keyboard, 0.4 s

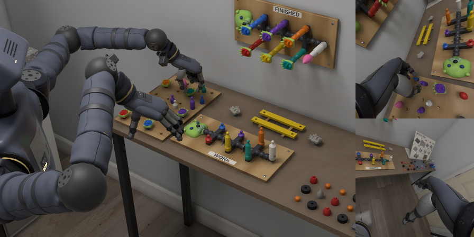R -117 881 1169, 0 100 0, 100 0 5, 96, tips 15 -12 123, 21 106 124, 4 106 125, -13 107 122, -28 104 102. L -28 1111 1711, 0 100 0, -100 0 -5, 16, tips 15 -25 124, 15 -69 125, 7 -43 74, -10 -40 65, -21 -39 60. Base. Camera 1205, -4 58 81, 100 7 0

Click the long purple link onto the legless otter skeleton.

L> a1 f5 w3
